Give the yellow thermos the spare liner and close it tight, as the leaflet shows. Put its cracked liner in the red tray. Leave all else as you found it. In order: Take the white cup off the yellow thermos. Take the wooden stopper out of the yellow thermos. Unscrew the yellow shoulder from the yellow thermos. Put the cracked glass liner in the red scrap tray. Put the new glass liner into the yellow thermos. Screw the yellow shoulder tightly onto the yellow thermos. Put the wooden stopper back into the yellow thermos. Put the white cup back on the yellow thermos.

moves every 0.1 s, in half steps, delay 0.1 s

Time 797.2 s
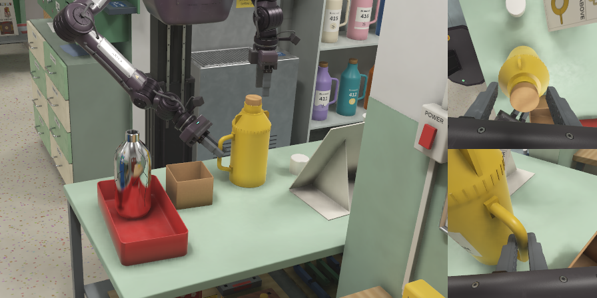C526 R511708668579554470464500407014e401618686 L539662684500600500519500402074e576569742

L597502545e552494557
L595512544e546500555
L590530540
L580550537500500500500
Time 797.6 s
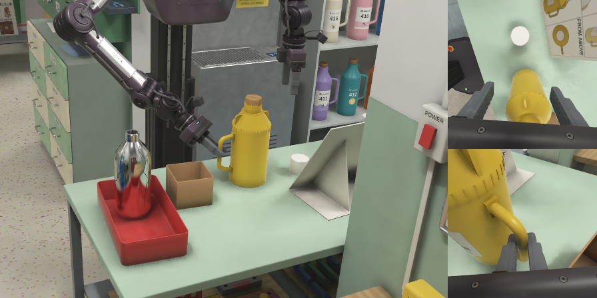C526 R511708668579554470464500407014e401618686 L562665694500600500519500402078e590569758

L560572528
L540588519
L519600511
L506604506
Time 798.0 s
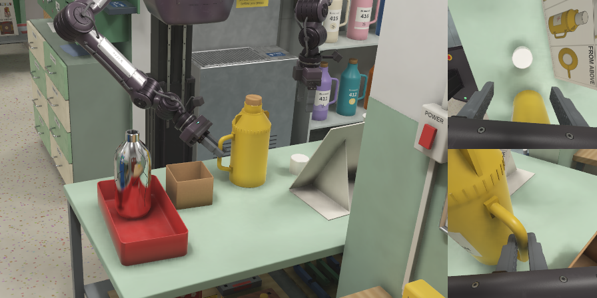C526 R511708668579554470464500407014e401618686 L572684698500600500519500402078e594578759

L499604502
L499602502
L499598502
L499594504
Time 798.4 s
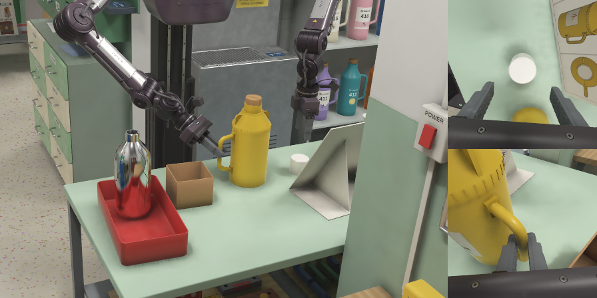C526 R511708668579554470464500407014e401618686 L572707698500600501519501402078e591591754

L499572502
L499548502
L499522502
hold
